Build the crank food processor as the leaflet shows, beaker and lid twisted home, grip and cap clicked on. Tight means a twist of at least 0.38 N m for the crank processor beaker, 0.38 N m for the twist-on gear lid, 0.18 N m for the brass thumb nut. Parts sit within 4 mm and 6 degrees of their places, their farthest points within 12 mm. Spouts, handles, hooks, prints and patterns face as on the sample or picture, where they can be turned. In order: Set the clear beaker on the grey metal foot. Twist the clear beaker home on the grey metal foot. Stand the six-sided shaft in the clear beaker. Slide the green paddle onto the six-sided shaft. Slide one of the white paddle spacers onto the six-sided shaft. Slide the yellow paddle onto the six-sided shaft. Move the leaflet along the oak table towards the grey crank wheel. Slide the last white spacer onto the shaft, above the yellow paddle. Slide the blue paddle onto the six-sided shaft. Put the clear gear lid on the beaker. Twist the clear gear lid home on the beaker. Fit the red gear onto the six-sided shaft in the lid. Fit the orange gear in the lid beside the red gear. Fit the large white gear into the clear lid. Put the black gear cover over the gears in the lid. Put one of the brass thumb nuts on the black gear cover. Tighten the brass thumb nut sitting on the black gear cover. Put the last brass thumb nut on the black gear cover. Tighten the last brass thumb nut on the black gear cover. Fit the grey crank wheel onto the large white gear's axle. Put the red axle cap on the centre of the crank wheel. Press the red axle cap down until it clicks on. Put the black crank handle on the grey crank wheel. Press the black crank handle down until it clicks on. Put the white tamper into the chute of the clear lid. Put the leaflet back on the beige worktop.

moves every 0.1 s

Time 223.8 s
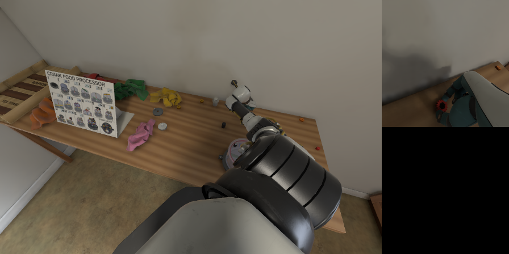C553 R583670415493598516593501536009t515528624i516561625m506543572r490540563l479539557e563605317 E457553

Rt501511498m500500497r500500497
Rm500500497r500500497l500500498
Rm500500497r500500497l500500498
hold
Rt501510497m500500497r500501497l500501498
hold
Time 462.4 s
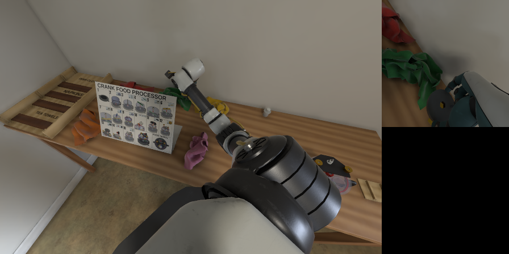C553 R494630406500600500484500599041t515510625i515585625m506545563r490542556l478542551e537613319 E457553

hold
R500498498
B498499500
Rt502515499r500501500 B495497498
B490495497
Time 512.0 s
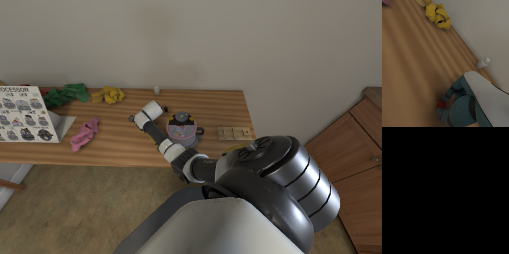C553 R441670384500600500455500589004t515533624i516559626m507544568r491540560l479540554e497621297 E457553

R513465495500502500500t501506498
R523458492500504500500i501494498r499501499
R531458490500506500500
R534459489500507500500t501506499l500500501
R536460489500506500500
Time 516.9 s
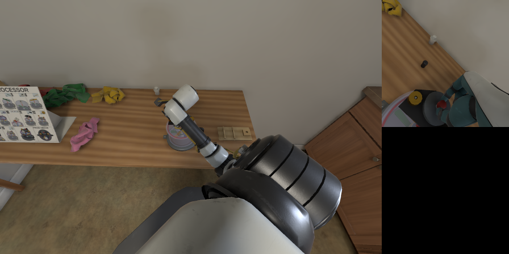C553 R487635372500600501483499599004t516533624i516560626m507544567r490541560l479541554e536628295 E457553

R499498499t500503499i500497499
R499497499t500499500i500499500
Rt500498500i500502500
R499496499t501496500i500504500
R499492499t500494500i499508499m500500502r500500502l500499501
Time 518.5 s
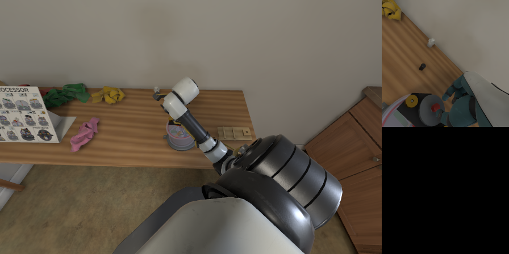C553 R487629372500600500483500599008t515531624i515564625m506544574r490540566l479539560e534627299 E457553

R499501499t500504500i500495500
R499502499i501495500
R499502499t500504500i501495500
R499503499t500504500i501495500
R499503499t500504500i500495500
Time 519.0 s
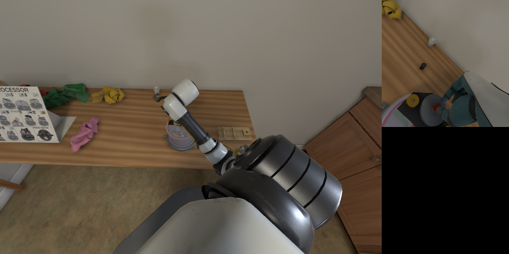C553 R487631372500600500483500599000t515536624i516556626m506544574r490540566l479539560e535627298 E457553

R499503499t499504500i500495500
R500503499t500504500i501495500
R500505499t500504500
R499505499t500504500i500497499
R499506499t500505499i500494498l500500499
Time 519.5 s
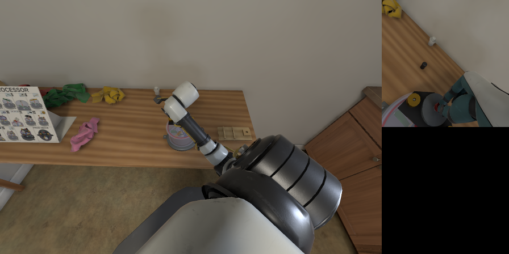C553 R487633372499600501483499599000t515540625i516552626m506544574r490540566l479539560e535628297 E457553

R499508498t501510496i502489496m500500497r500500497l500500498
R500510498t501508497i501490497l500500497
R500513499m500500497r500500497
R500514499m500500497r500501498l500501498
R500515499r500501498
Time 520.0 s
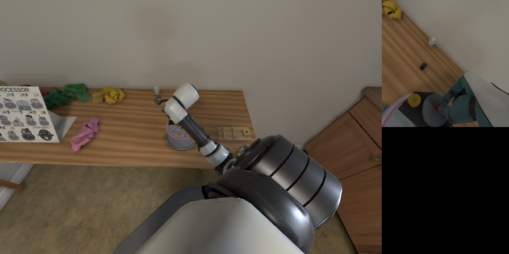C553 R487633373499600502483498598000t514541624i516552626m506544570r490540562l478540557e536628297 E457553

R500515498
hold
hold
R500505498t501505499i501493498
R500494498t501496500i500503500m500500502r500500502l501499501
R500484499t501486500i499515500m500500504r500499503l501499503
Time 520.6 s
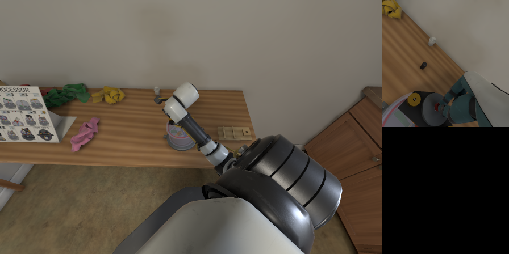C553 R487633372499600501483499599000t515540624i517551626m506544569r490541562l478540556e536628297 E457553

R499476499t500483500i498519500m500500505r500499503l501499503
R498481498t500487500r500500502l500500502
Rr500500502l500500501
R499497498l500500501
Ri500501500
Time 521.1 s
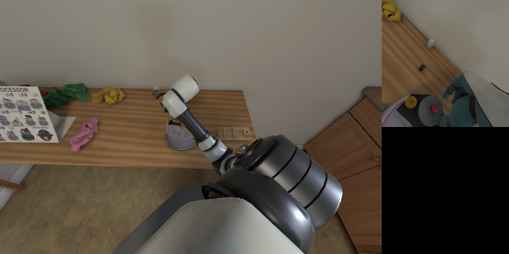C553 R487626372500600500483500599019t515523624i515570626m506544574r490540566l479539559e534626300 E457553

hold
hold
R492501509500498500500t500499500i500501500
R484504521500495500500
R477512531500493500500
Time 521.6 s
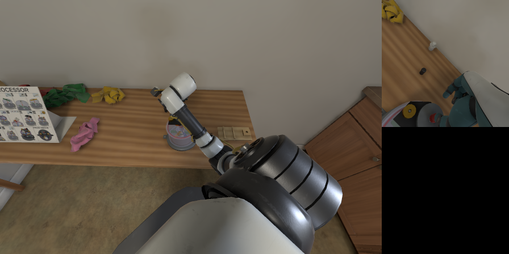C553 R483628378500600500478500598020t515522624i515571626m506544574r490540566l479539560e531625302 E457553

R473519535500491500500
R473525536500491500500
R474528535501491500500
R475531534501492500500
R475531533501492500500
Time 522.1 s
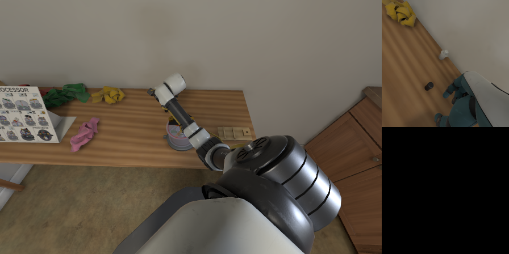C553 R470642396500600499464501593020t515522624i515571626m506544574r490540566l479539560e519621308 E457553

R475531533501492500500
R476530533501492500500
R479525529501493501500
R483519523501494501500
R491510512
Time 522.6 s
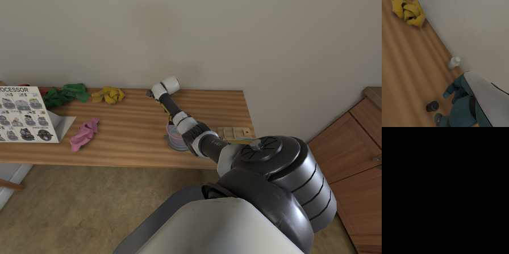C553 R459656410500600499452501588020t515522624i515571626m506544574r490540566l479539560e506611317 E457553

hold
R500499498
hold
hold
R500509499
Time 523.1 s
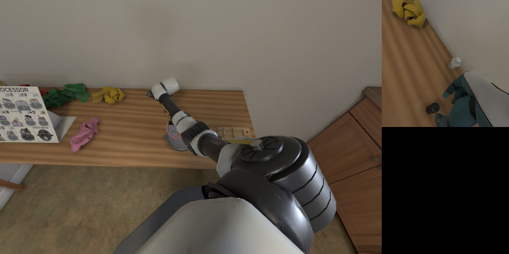C553 R459657411500600500452500588020t515522624i515571626m506544574r490540566l479539560e505610318 E457553

R499520499
R500524498
R500519498
R501510498
hold
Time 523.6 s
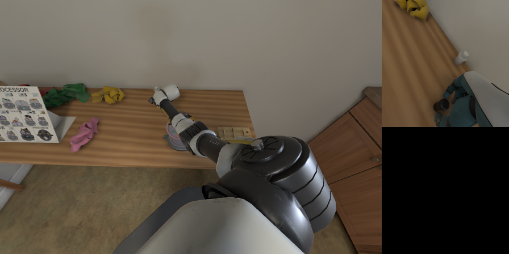C553 R459666411500600500452500588020t515522624i515571626m506544574r490540566l479539560e504609317 E457553

R500498499
hold
hold
Rt500505500i500494500
hold
Rt500505500i500494500
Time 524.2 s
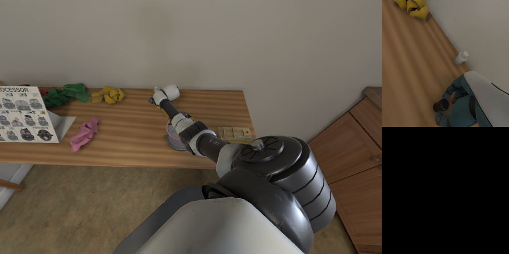C553 R459666411500600500452500588015t515526624i515567626m506544574r490540566l479539560e504609317 E457553

Rt500504500i500494500
Rt500504500i500494500
Rt500501500
Rt500504499i501494498m500500499r500500499
Rt501510497i502490496m500500497r500500497l500500498
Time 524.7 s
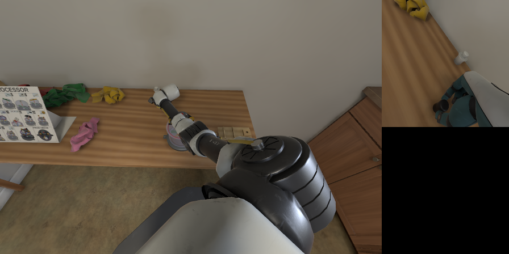C553 R459666411500600500452500588011t515527625i515562626m506544574r490540566l479539560e504609317 E457553

Rt501514496i502488495l501500497
Rm500500497r500500497
Rt501514496i502488496m500500497r500500497l501501497
Rm500500497r500500497
Rt501513497m500500497r500500497l500500498
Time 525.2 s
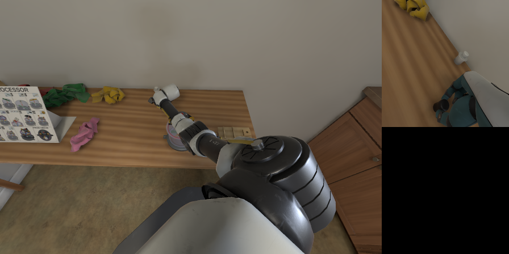C553 R459667411500600500452500588009t515529624i516562625m506544569r490540561l479540555e504609317 E457553

Rm500500497r500500497l500500498
hold
Rm500500497r500501498l500501498
hold
Rm500500497r499501498l500501498
R501498498
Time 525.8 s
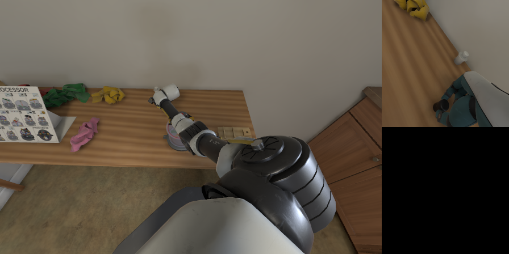C553 R459667411500600500452500588009t515529624i516562625m507544564r490541557l479541552e504609317 E457553

hold
Rm500501499r500502499l500501499
R500497499
hold
R501495498
R503482495500501500500
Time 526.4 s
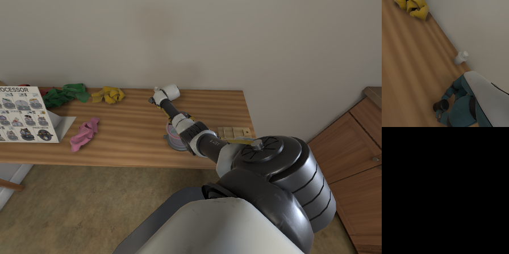C553 R459666410500600500452500588009t515529624i516562625m507545563r490543556l478542551e504609317 E457553

R507468490500503500500
R515460481501506500500
R522461472500509499500
R526461467500511499500
R526461467500511500500
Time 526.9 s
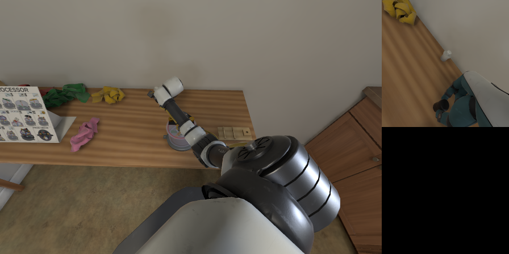C553 R469647399500600501465499594009t515529624i516562625m507545563r490543556l478542551e515619310 E457553

R526460468499511500500
R526460468499511500500
R527460467499511499500
R528462465499511499500t502513496i501488497
R530468463499512499500
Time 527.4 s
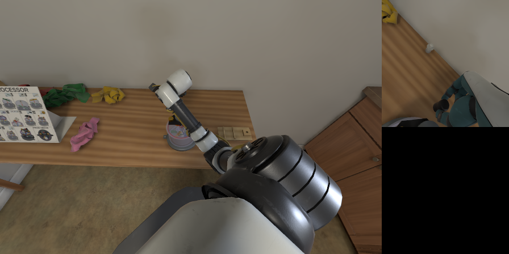C553 R483628383500600500484500599009t515530624i515562626m507545563r490543556l478542551e526623306 E457553

R532475461499513500500
R526490468499511500500
R518503477499508499500
R509507488
R502503495
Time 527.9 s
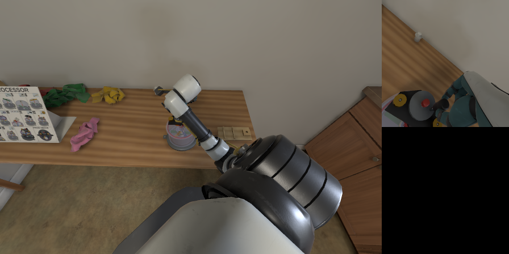C553 R493625371500600500498500600009t516530624i515563626m507545562r490543556l478542551e536626300 E457553

R499499499500500500500
R499499499t500511497i502486495
hold
hold
hold
hold
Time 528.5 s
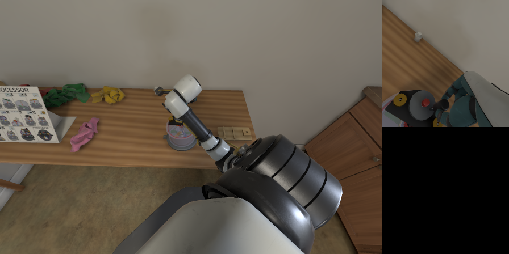C553 R493626371500600500498500600009t516529624i515562625m507545562r490543556l478542551e536626300 E457553

R498499499
hold
hold
hold
R499500499
R498501498500500499500
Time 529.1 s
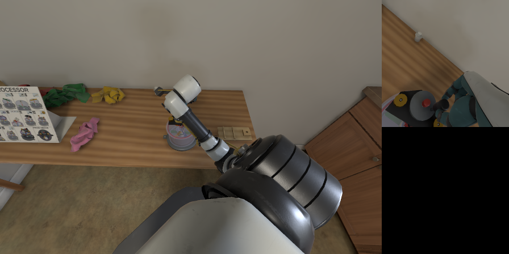C553 R493626371501600500498500600009t516529624i515562625m507545562r490543556l478542551e536626300 E457553

R497503497500500498500
R497503498500500498500
R498503499
R500503500
R501503500
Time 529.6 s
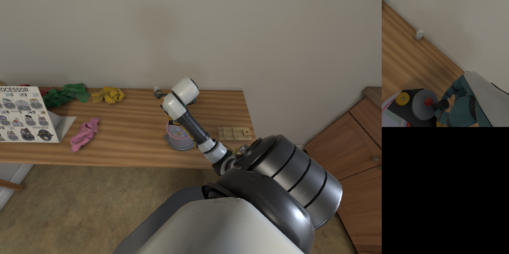C553 R492628371503600500498501600009t516529624i515562625m507545562r490543556l478542551e534627298 E457553

R501502500
R501501500
R500500500
R499500500
R499501499t499512496i502487496
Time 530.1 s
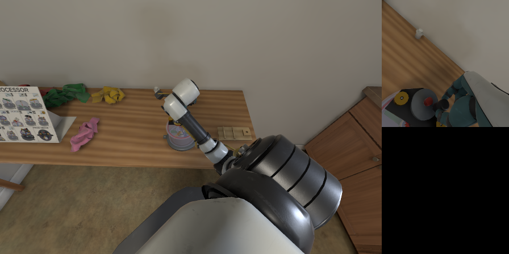C553 R493630371503600499498501600009t516529624i515562625m507545562r490543556l478542551e535627298 E457553

R499502498
R499503498
R499503499
R499503500
R499503500
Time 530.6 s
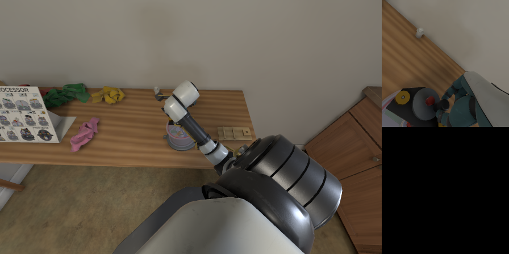C553 R493632372503600499498501600009t514529624i515562625m507545562r490543556l478542551e535628297 E457553

R500503499
R500503499
hold
hold
hold
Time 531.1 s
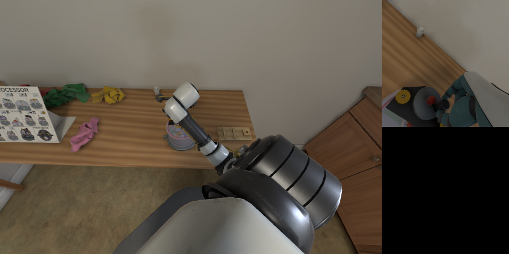C553 R493633372502600500498500600009t514529623i515562625m507545562r490543556l478542551e536628296 E457553

R499498499t501507498i501493498
Rt500501500i500499500
R499497499t500498500i500502500
R499496499t500496500i500504500
R499490499t500496500i500504500
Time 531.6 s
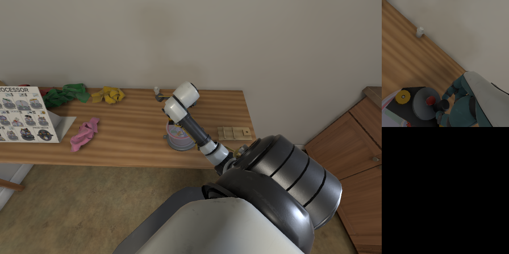C553 R493632372503600499498501600014t514526624i515565625m507545562r490543556l478542551e536628296 E457553

R499484499i500504500m500500501
R498480499t501500500i500503500m500499505r500499502l500499501
R498480499t501500501i500502500m500499506r500498506l501498505
R499486499m500500506r500499505l500498504
Rm500500503r500499503l501498506
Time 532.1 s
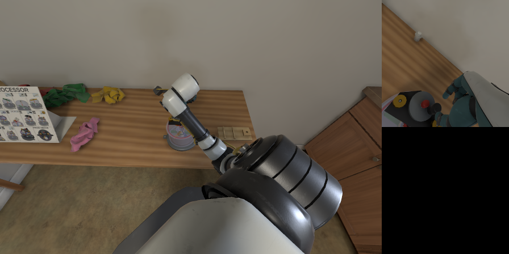C553 R493625372503600500498501600017t515525625i515569626m507544569r490541561l478540555e533626300 E457553

Rm500500502r500498503
Rm500500502r500498503l501500504
Rr500499503l500500502
Rt500506500i500494500m500499504r500501503
R499499499
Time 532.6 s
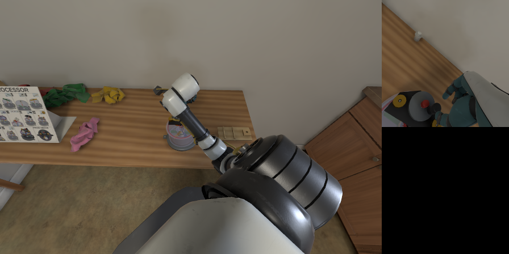C553 R493625372503600500498501600015t515526625i515568626m507544572r490539565l479539559e533626301 E457553

R499500499t500506500i500494500
R499501499t500505500i500494500
R500502499500500501500t500505500i500494500
R500502498t500505500i501494500
R500502498t500505500i501493500
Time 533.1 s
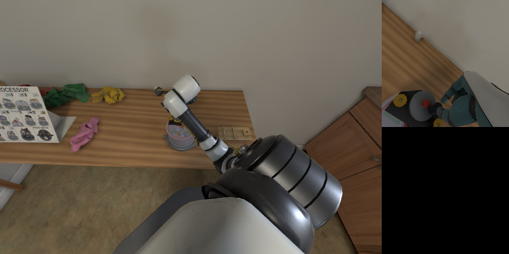C553 R493626371502600499498501600000t515535625i516557626m507543574r490540566l478539559e535626300 E457553

R500502499500500501500t500505500i501494500
R500503499t500506499i501494499
R500503499t500506500
R500504498t500505498i501494498
R499505498i501494498m500500497r500500497l500501498
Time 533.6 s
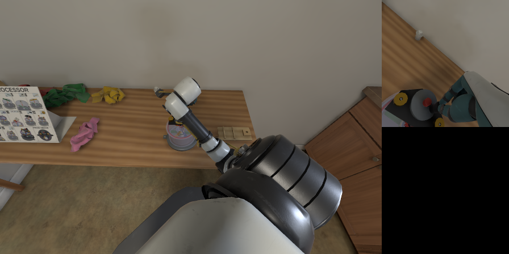C553 R493628372501600500498500600000t515540625i517552626m507543574r490540566l478539559e537626299 E457553

R499506499t501504498l501500497
R499509499500500500500t501509497i501489496m500500497r500500497l501500497
R499511498t502515495i503484494m500500497r500500497l501500498
R500513499m500500497r500500497l500500498
R499514499m500500497r500500497l500500498
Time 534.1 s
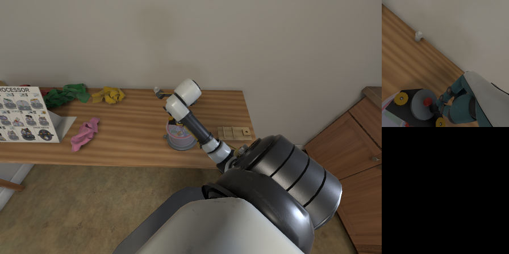C553 R493629372500600501498499600000t514543623i524545624m507543569r490540561l479539555e537627300 E457553

R499516500t501505499i494499499m500500497l500501498
Rm500501499r499502499l500501499
Rm500500501r500501501l500500501
Rt507509498i499492497m500501500r500501500
R505514501t508508498i500495498
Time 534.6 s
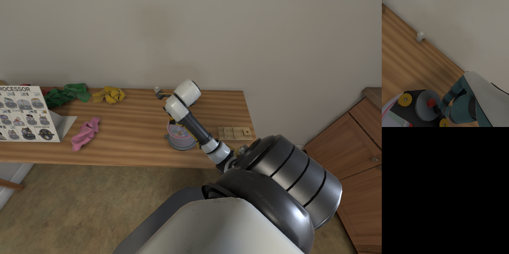C553 R493630372500600501498499600000t508542623i518544623m507544567r490541560l478540555e538627299 E457553

Rt508510498i501495498l500501499
R505511501
R505502502t507503499i499503501m500499501r500500501l501500500
R505492502t507490501i498516503m500499505r500499504l500500502
R504482502t507481501i497525502m499500506r500499505l501498503
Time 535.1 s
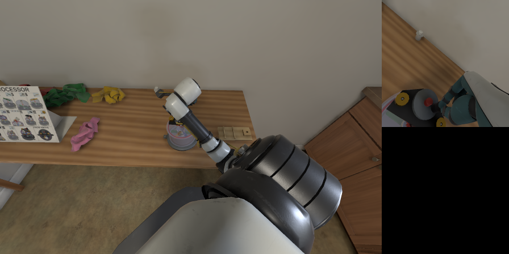C553 R493628372501600499498501600000t511538624i517551625m507543570r490541562l478540555e538626299 E457553

R501475500t506482501i497525502m499500506r500499505l501498503
R498480497t502489500m500500502r500500502l501499503
Ri499505500m500500501r500500502l500500502
hold
R499499499t500499500
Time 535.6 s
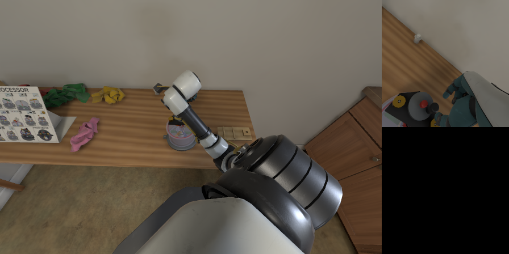C553 R493622371501600500498500600019t515523624i515570625m506544574r490540566l479539559e535625302 E457553

hold
hold
hold
Rt500496501i500506501m500500504
Rt500486502i500517502m499503521
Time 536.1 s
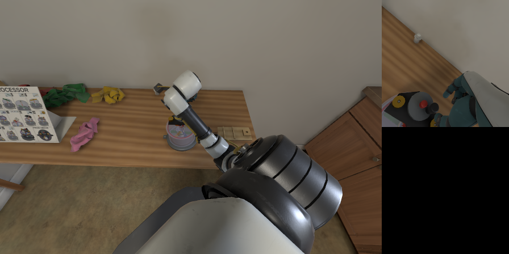C553 R493622371501600500498500600023t515521625i515574626m506543577r490540566l479539559e535625302 E457553

Rt500474501i503526501m498524543
Rt500471498i507527498m498548544
Rt500479497i506518497m500557527
Rt500489497i506509497m502537507
Ri503503499m502519500
